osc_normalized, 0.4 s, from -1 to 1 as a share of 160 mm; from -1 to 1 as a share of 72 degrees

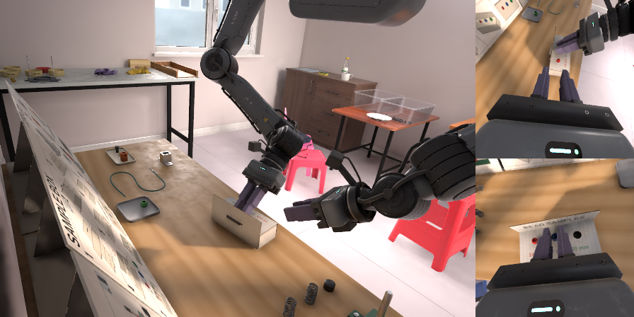R 350 2 862, 73 0 -68, -1 -100 0, 15. L 365 151 938, 1 -83 -56, -100 -1 -1, 24. Base. Camera 861 403 1285, -70 -59 -41, -68 73 9

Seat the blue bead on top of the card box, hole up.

[-0.007, -0.003, -0.006, 0.000, 0.000, 0.000, 0.82, 0.000, 0.000, 0.000, 0.000, 0.000, 0.000, 0.50, 0.000, 0.000, 0.000]
